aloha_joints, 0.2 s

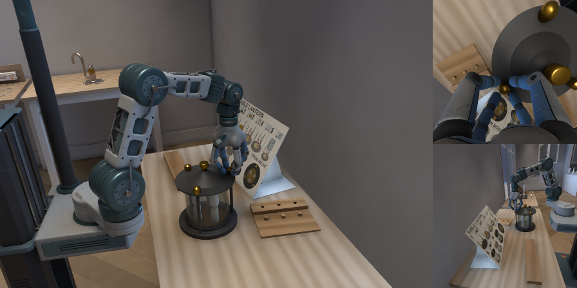R joints 56 -87 18 96 -1 66 -76, 484 66 196, -1 0 -100, -30 95 1, 31, tips 0 -25 157, 25 0 158, 0 25 158, -25 0 157. Torso joints 593. Base. Camera 307 -974 785, 12 90 -43, 99 -15 -5
[0.981, -1.526, 0.314, 1.684, -0.014, 1.147, -1.318, 0.20, 0.000, -0.025, 0.157, 0.025, 0.000, 0.158, 0.000, 0.025, 0.158, -0.025, 0.000, 0.157, 0.593, 0.000, 0.000, 0.000]

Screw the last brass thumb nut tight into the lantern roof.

[0.972, -1.519, 0.301, 1.702, -0.009, 1.135, -1.844, 0.19, 0.000, -0.024, 0.157, 0.025, 0.000, 0.157, 0.000, 0.025, 0.158, -0.024, 0.000, 0.157, 0.593, 0.000, 0.000, 0.000]
